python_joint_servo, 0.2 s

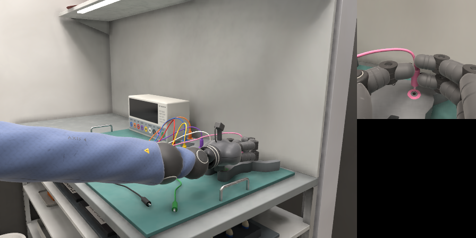R joints 41 9 -62 60 -3 15 129, 990 250 983, 58 82 -4, 82 -58 0, 0, tips 0 -14 159, 15 6 161, -15 12 160. Torso joints 933. Base. Camera 853 -629 1230, -7 98 -19, 100 7 0
arm.servo_j([0.723, 0.161, -1.082, 1.040, -0.050, 0.254, 2.246])
arm.gripper.move(0.000)
arm.move_thumb(0.000, -0.014, 0.159)
arm.move_index(0.015, 0.006, 0.161)
arm.move_middle(-0.015, 0.012, 0.160)
torso.move(0.933)
base.move(0.000, 0.000, 0.000)

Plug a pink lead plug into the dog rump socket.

arm.servo_j([0.718, 0.150, -1.079, 1.015, -0.051, 0.271, 2.245])
arm.move_thumb(0.000, 0.004, 0.147)
arm.move_index(0.015, -0.010, 0.150)
arm.move_middle(-0.015, -0.004, 0.151)
